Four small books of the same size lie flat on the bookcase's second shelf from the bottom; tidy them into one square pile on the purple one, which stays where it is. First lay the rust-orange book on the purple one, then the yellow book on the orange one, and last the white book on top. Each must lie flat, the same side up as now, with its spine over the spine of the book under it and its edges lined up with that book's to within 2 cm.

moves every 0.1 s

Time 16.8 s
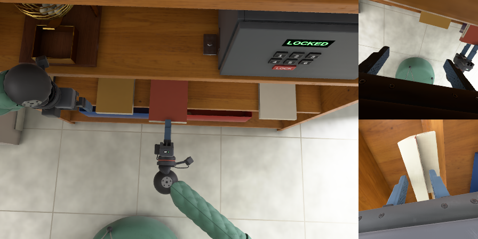C580 R490749294504500600500600500044e580753154 L421692294500600500600500496110e304654252

R500487487
R502479496
R502481507
R501490514
R500496518e497499518
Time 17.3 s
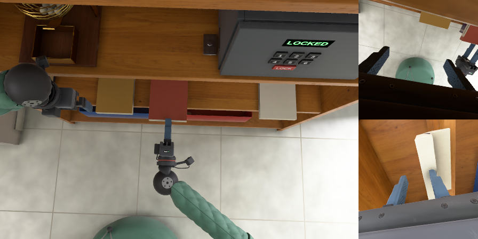C580 R490743296504500600500600500044e581752156 L421692294500600500600500496110e304654252

R500498519
R500499516
R500498513
R501498507
hold
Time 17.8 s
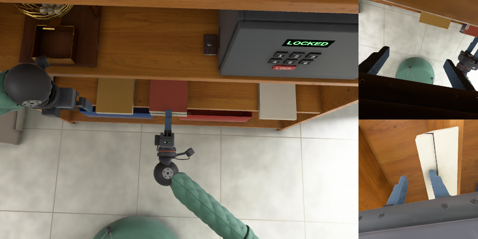C580 R491743302504500600500600500044e580752162 L421692294500600500600500496110e304654252

hold
hold
R495500491
R489502482
R479506474
R471509472500500500510
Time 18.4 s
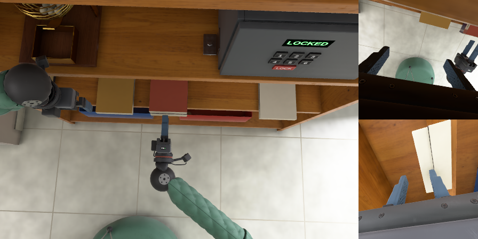C580 R486744296504500600500600500044e578754158 L421692294500600500600500497110e304654252

R461514478
R456517489
R452519497e459521508
R451519500
R453517505
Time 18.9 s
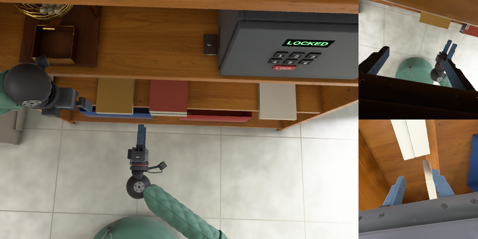C580 R463754291504500600500600500054e559764158 L421692294500600500600500496110e304654252

R454514510
R458510518
R463505524e464506527
R471502529
R479501528
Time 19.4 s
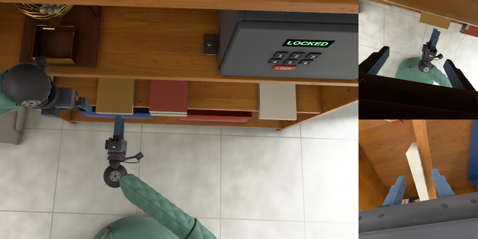C580 R442759302504500600500600500054e538769169 L421692294500600500600500496110e304654252

R487499525
R493498521
R499499512 L501498499
R500498504
hold
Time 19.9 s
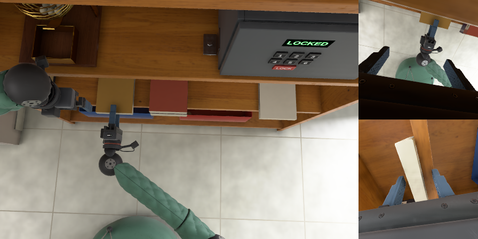C580 R438759311504500600500600500054e533769175 L421692294500600500600500497110e304654252

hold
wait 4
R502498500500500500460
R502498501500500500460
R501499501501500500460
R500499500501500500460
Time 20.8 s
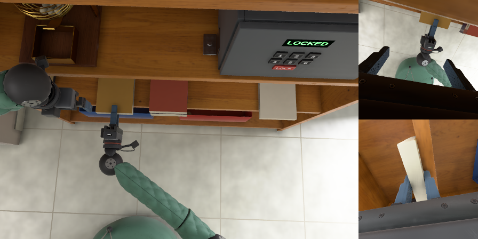C580 R438758311504499600500600501024e533769176 L421692294500600500600500496110e304654252

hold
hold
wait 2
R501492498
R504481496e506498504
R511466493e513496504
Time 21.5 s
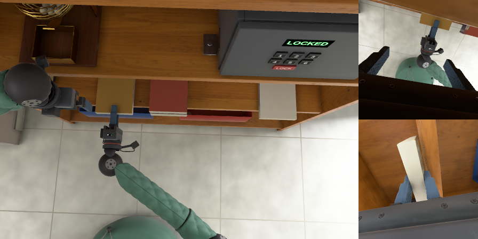C580 R439754310504501600500600499025e534769176 L421692295500600500600500497110e304654252

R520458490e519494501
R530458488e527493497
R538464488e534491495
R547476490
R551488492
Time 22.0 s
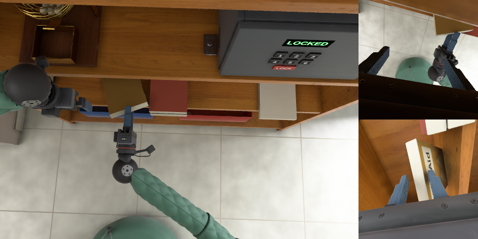C580 R458738304503500600500600500041e550764173 L421692294500600500600500496110e304654252

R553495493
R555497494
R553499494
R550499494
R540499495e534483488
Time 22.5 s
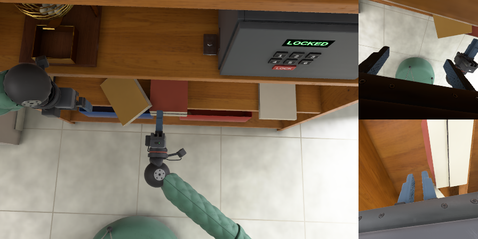C580 R485737301503500600500600500005e573756163 L421692294500600500600500497110e304654252

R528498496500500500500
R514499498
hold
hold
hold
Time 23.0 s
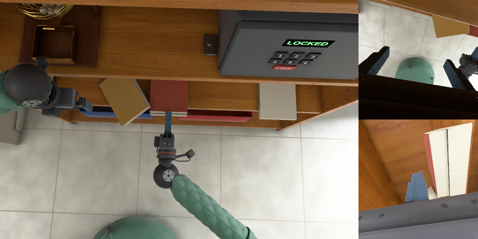C580 R490737301503500600500600500000e580752160 L421692294500600500600500496110e304654252

hold
R500498499
R500498498500499499540
R498498493501496496540
R495499487502492493540
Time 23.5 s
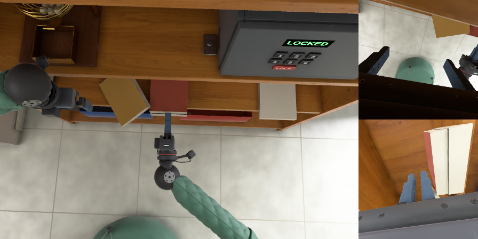C580 R490737299500499600504600501023e582751160 L421692294500600500600500496110e304654252

R491499479503489489540
R487500475504487487521
R481506477504486487500
R475511483504486487500
R471516491503486487500
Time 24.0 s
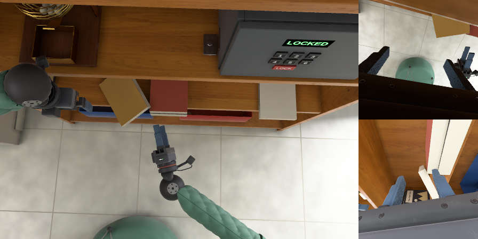C580 R480741288475496597525596510055e592743157 L421692294500600500600500497110e304654252

R470519498503486486500
R472519502504486486500
R474517502504486487500
R479514501503487489500
R486509501502490491500
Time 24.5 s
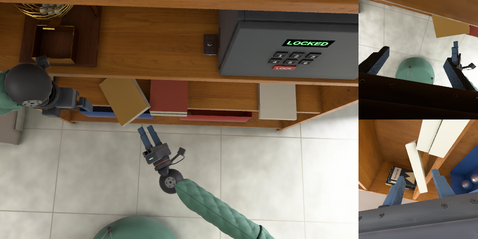C580 R467750289453499588542587524055e594740166 L421692294500600500600500496110e304654252

R493504500
R498500499500498498500
R499499499
hold
hold
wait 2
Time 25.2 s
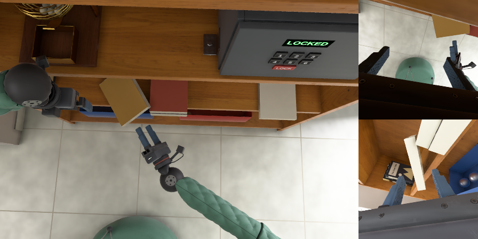C580 R466751289450500587544586526055e595739168 L421692294500600500600500497110e304654252

R499498500
hold
hold
R499499501
R494498509
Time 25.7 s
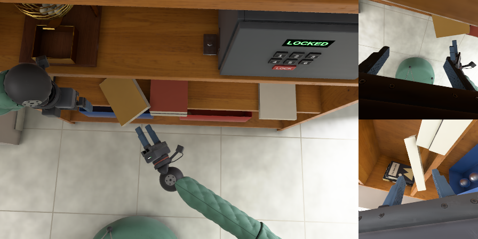C580 R465751290450500587544586526055e594739169 L421692294500600500600500496110e304654252

R488497518499500501500
R485497524
R484497526499500501500
R486498524
R488498520
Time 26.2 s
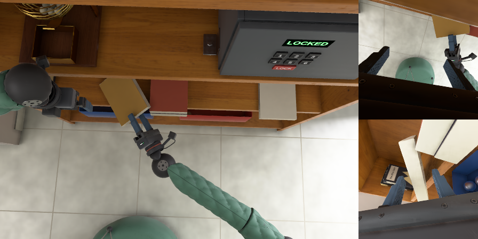C580 R458750303450500587543587524055e587741180 L421692294500600500600500496110e304654252

R493498511
hold
R500498500
hold
R500498500500500500460
R500499500500500500460
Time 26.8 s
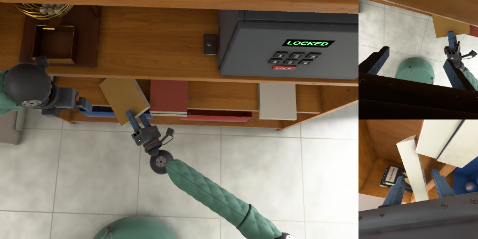C580 R457750305450500587543587524055e585741183 L421692294500600500600500497110e304654252

R500499500501500500460
hold
R500498499500500500466
hold
hold
hold
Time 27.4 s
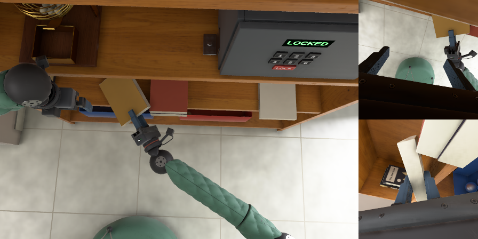C580 R457750305450500587543587525024e585741183 L421692294500600500600500496110e304654252

hold
R501495500
R501489500
R500483500
R499481499501500502500
R499483499500500505500
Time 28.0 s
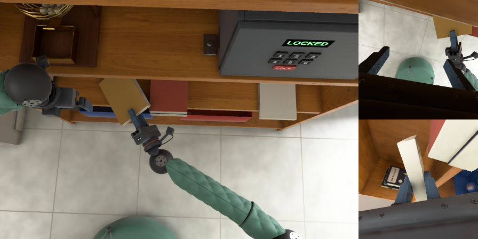C580 R457745305450501587543587523024e588738186 L421692294500600500600500496110e304654252

R500487499498500509500
R500489500496500512500
R500489499494500514500
R500487499493500515500
R499487499493500515500
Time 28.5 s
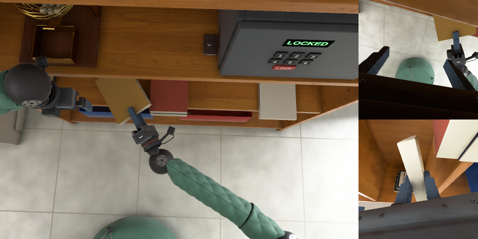C580 R457740305450501587524596513024e587739184 L421692294500600500600500497110e304654252

R499488500494500515500
R500489500494500514500e490511493
R500490499495500512500e492509494
R502491499496501510500e492508494
R509495498499505507500e492511488
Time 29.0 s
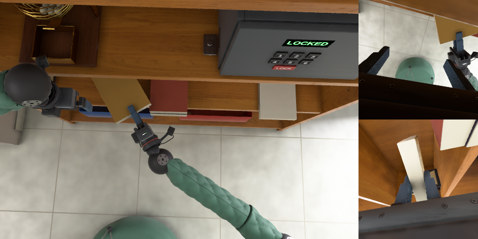C580 R457736305451500587502600501024e585742182 L421692294500600500600500496110e304654252

R519497498501509503500e493513482
R529499496501513501500e494514477
R535499495501516500500e494513474
R538500494501517500500e494513473
R539499494502517501500e493512475
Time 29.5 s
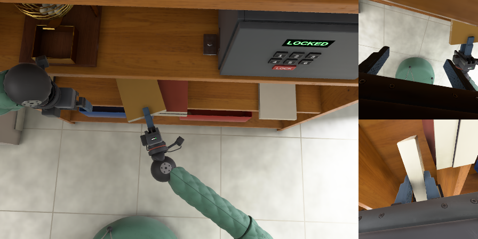C580 R472737303473500596500600500024e583747170 L421692294500600500600500497110e304654252

R540500495502517500500e493512477
R536499495501517500500e491511481
R529499495501515500500e489511486
R521498496502512500500e488510490
R511498498502507500500e492506495
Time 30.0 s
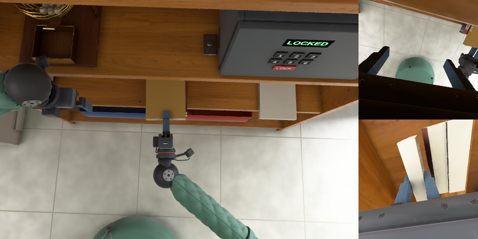C580 R489737301501500600500600500024e580752160 L421692294500600500600500496110e304654252

Re495503499
hold
hold
R501503500
R501508500
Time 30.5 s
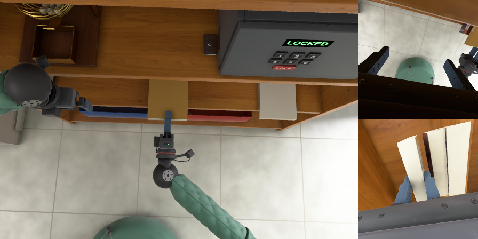C580 R490738301503500600499600500024e579753160 L421692294500600500600500496110e304654252

R501509499
R500507499
R500504499
R500502499500500499516
R500501499
